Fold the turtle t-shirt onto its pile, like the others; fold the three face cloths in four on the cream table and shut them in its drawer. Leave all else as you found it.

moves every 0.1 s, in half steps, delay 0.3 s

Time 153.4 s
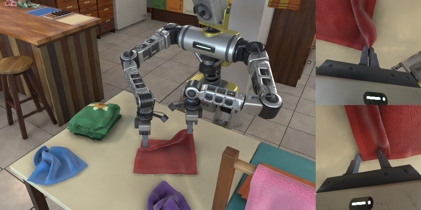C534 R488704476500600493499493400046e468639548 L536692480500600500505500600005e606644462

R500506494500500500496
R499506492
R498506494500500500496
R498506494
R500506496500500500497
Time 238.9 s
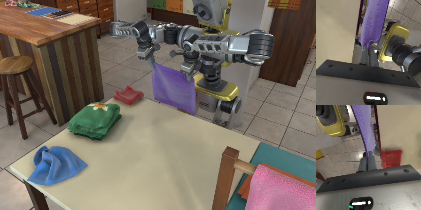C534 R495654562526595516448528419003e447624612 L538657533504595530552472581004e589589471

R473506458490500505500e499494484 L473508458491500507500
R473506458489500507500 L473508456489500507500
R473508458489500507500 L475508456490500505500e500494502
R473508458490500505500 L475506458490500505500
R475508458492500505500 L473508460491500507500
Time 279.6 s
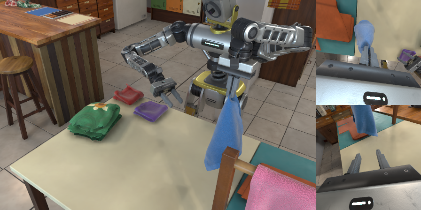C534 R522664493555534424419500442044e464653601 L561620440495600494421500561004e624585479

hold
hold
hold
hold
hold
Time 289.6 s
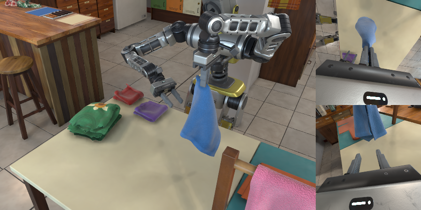C534 R522664493555534424419500442044e464653601 L541619457500600500443500418004e606578486

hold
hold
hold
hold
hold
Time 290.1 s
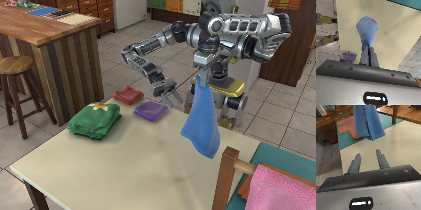C534 R522664493555534424419500442044e464653601 L541619457500600500443500418004e606578486

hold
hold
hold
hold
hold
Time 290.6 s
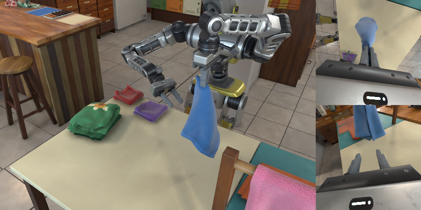C534 R522664493555534424419500442044e464653601 L541619457500600500443500418004e606578486

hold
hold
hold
R503500484500510500500
R508500467498520498500
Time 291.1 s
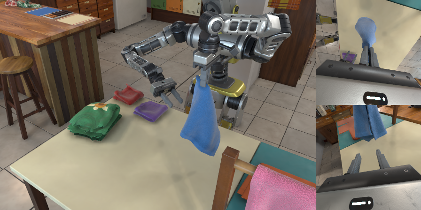C534 R522664493555534424419500442044e464653601 L541619457500600500443500418004e606578486

R513498461496524498500
R511498463496526498500
R507498462498526498500 L500498500
R507498464498524500500
R504498478498514500500
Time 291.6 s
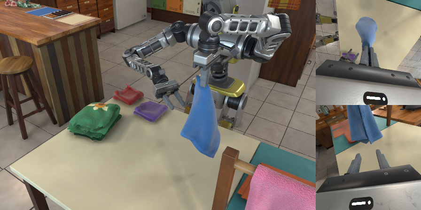C534 R524664486543533416411500454044e468660594 L541619457500600500443500418004e606578486

hold
hold
hold
hold
hold
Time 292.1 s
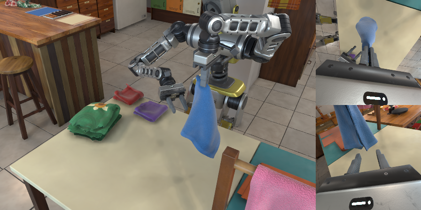C534 R525663480532531410406500467044e474667590 L541619457500600500443500418004e606578486

hold
hold
hold
R505506486500502500500
R510510475500504500500
R512514471500504500500
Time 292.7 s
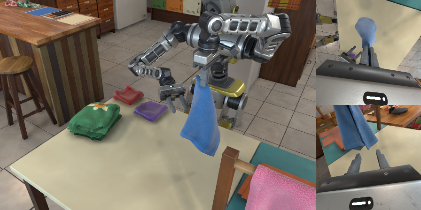C534 R525663480532531411406500466044e474667590 L541619457500600500443500418004e606578486

R512514473500504500500
R512512473500504500500
R512512473500504500500
R512512473500504500500
R510512473
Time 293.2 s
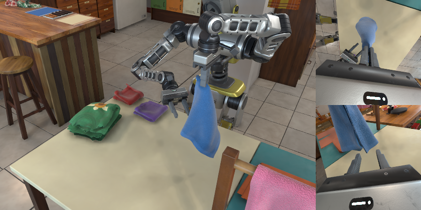C534 R528667473529531410405500469044e480671583 L541619457500600500443500418004e606578486

R510510473498502500500
R508508472
R508510474e510494479
R508508472
R508508472
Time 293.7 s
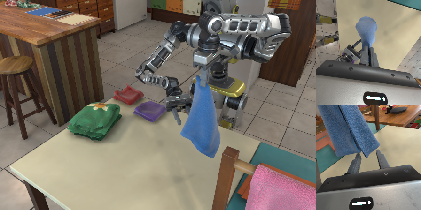C534 R531670466527530409404500472044e485673577 L541619457500600500443500418004e606578486

R508508476
R505504486
R500502496
hold
hold
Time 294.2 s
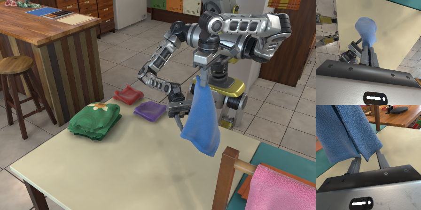C534 R533672459527530409404500472044e488672572 L541619456500600500443500418004e606577486

hold
hold
hold
hold
hold
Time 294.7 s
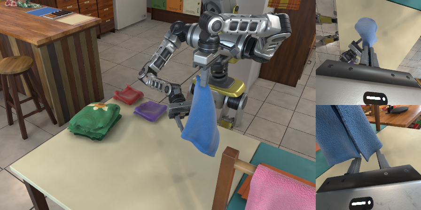C534 R533672458527530409404500472044e488672572 L541619457500600500443500418004e606577486

hold
R502502498500500500487
R504504496500500500490
R506504494500500500490
R506504494500500500484
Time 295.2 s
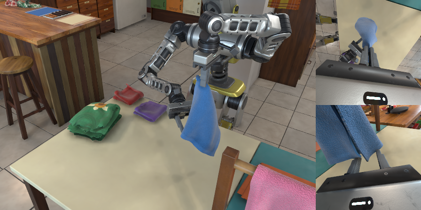C534 R533672458527530409404500472044e488672572 L541619457500600500443500418004e606577486

hold
hold
R498500500500500500491
R500500500500500500491
R500500500500500500495
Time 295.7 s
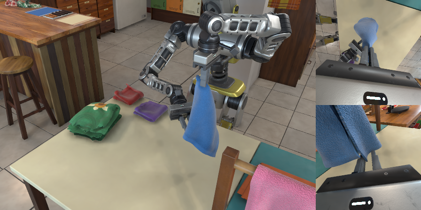C534 R534673457527530409404500472018e489672571 L541619457500600500443500418004e606577486

hold
hold
hold
hold
R500500500500500500490
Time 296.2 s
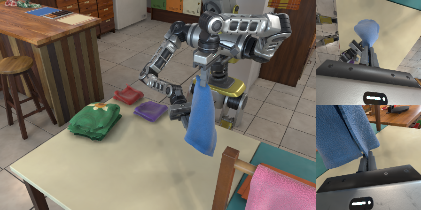C534 R534673457527530409404500472003e489672571 L541619457500600500443500418004e606577486

hold
hold
hold
hold
hold
hold
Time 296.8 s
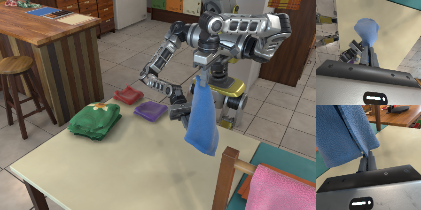C534 R534673457527530409404500472002e489672571 L541619457500600500443500418004e606577486

hold
hold
hold
R493490512506494504500 L504502502500512500500
R488478523514488507500 L506502504500526500500
R486474527516486507500 L506500504502532500500
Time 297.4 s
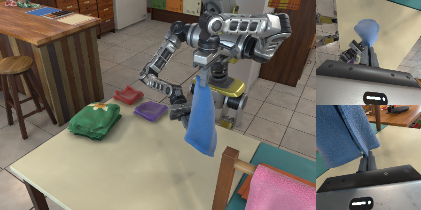C534 R534673457527530409404500472002e489672571 L541619457500600500443500418004e606577486

R486476527514486507500 L508502505502532500500
R488476527514484507500 L508502505500532500500
R488474527514484507500 L508502505500532500500
R486474527514486507500 L508502505500534500500
R484476527516486507500 L508502505500534500500
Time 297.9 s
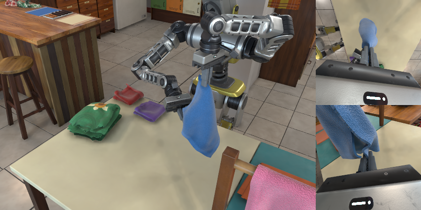C534 R530667464535543417408498460002e477659572 L543620458500600500422500437004e609578485

R486476529516484507500 L508502505500532500500
R486476529514484507500 L506502504500532500500
R486474527514486507500 L506502504500532500500
R486474527514486507500 L508502505500532500500
R490478531514488507500 L511504513502534502500
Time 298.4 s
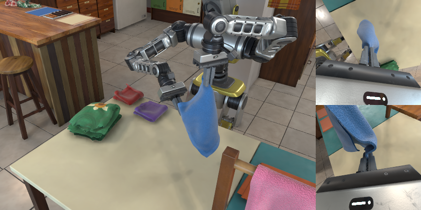C534 R527660472543556429415499448002e471648573 L545620459500600500407500464004e612579483

R493484536513490509500 L515508521504534502500
R495484538511490511500 L516510525504532504500
R497484538511490511500 L514510525504532504500e528502498
R497484536511490511500 L514508525504532504500
R495486536511490511500 L514508525504532502500
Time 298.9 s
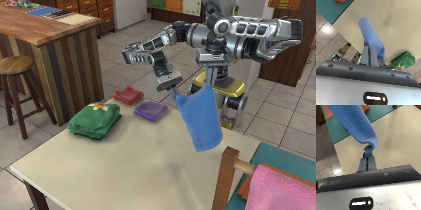C534 R524654482544568442421499439002e467640574 L549622463498600502400498495004e618581481

R495484538511490511500 L516508523506532502500
R495484538511490511500 L514510523506534504500
R495484538513488511500 L514510525504534504500
R495484538513490511500 L516510525504532504500
R493484536511490509500 L516510525504532504500
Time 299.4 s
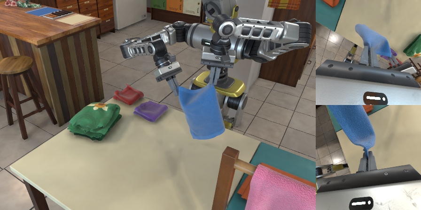C534 R523650492542578453427498432002e465634575 L553625470496600507404494526004e624583480

R495484536511490509500 L516510525504532502500
R495484538511490511500 L514508525504532502500
R495486540513490511500 L516510525506532504500
R503490544515490509500 L519514537508532505500
R512496551518492505500 L521520550508532505500
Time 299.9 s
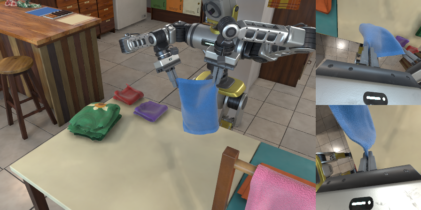C534 R521645502537586466434499425002e464627575 L557627477496599512416490554004e630587479

R516498557520492503500 L522522556510530507500e528512498
R516498557522492504500 L522520558510530507500
R516498555522492506500 L524520556510530507500
R516498557520492505500 L524522556510530507500
R516498557520492503500 L524520556510530507500
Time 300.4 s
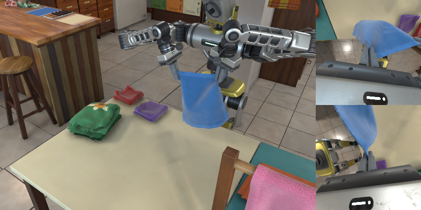C534 R524643517534593485440509421002e464623576 L563632490495598520436481575004e637590478

R514498557522492504500 L522520556512530505500
R514498555522492504500 L522520556512530507500
R516496555520492503500e502484498 L524522556510530507500
R516496557520492505500e500472504 L526522554510530507500e512510501
R514498555520492505500e500466506 L522522552510528505500
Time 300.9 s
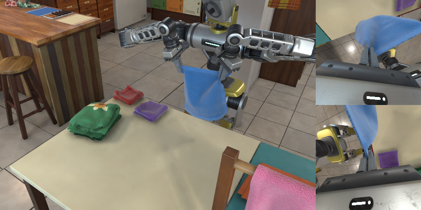C534 R529643532531595505445522419002e465621575 L570638506497595531461470587004e642596477

R511508537514496501500 L516520535506518502500
R507518517 L509522517504508500500
R505524508502500498500 L505524508
R503524508502498498500 L505524508
R503524508502498498500 L507522509502500498500
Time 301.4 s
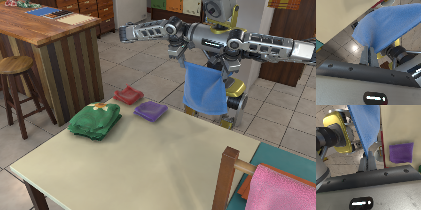C534 R532644544527594519448531420002e464616576 L575644517500593537480463591004e644599476

R505522508502500498500 L506522506
R505522508 L506524506502502498500
R503522508502500498500 L505522508
R502514504 L504514506
hold
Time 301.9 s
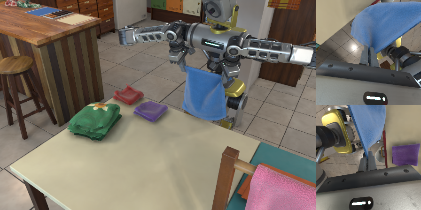C534 R534651546528594521449533421002e464620577 L576651519501592539480462590004e644601475

hold
hold
hold
hold
hold
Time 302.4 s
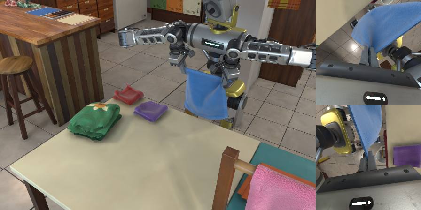C534 R534653547529593522449534421002e463622577 L577653520501592539480462590004e644602475

hold
hold
hold
hold
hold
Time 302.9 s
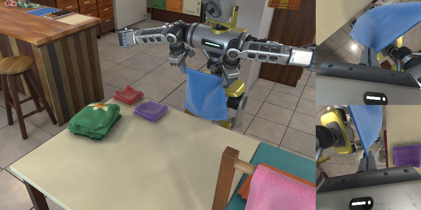C534 R534653547529593522449534421002e463621577 L577653520501592539480462590004e644602475

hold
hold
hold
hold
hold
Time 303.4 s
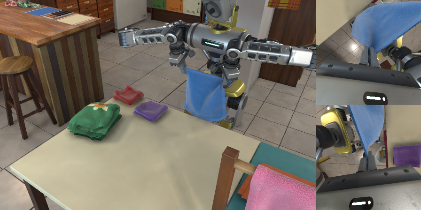C534 R534653547529593522449534421002e463621577 L577653520501592539480462590004e644602475

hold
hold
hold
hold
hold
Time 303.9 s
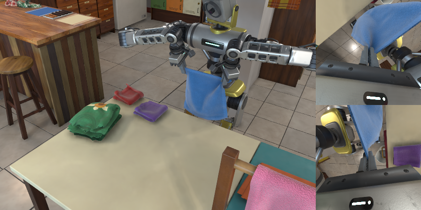C534 R534653547529593522449534421002e463621577 L577653520501592539480462590004e644602475

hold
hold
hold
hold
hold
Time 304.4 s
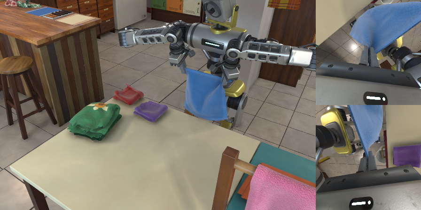C534 R534653547529593522449534421002e463621577 L577653520501592539480462590004e644602475

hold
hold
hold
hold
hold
